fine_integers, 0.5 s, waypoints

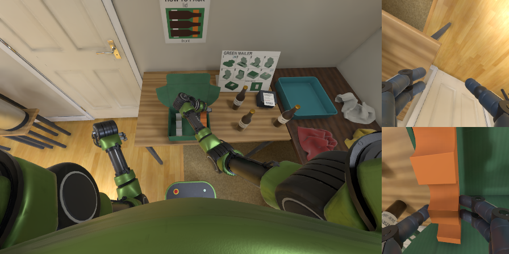R 590 -87 131, 26 -30 -92, 12 95 -28, 36, tips 0 -27 145, 12 27 147, -12 26 146. L 399 418 156, 29 -3 -96, -39 91 -15, 58, tips 0 38 146, 12 -37 147, -12 -37 147. Base. Camera 96 27 912, 45 -3 -89, -4 -100 2
59028,-8694,13113,1200,28259,-4282,3615,0,-2666,14513,1151,2673,14656,-1152,2646,14629,39901,41776,15566,-5949,27908,-1313,5811,0,3844,14578,1151,-3669,14689,-1152,-3685,14697,0,0,0

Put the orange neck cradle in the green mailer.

58908,-7648,12545,541,28615,-4696,2147,0,-1258,14076,1152,1395,14353,-1151,1376,14335,39864,41740,15593,-5946,27899,-1327,5799,0,3910,14547,1152,-3692,14651,-1151,-3661,14668,-9,-11,-1
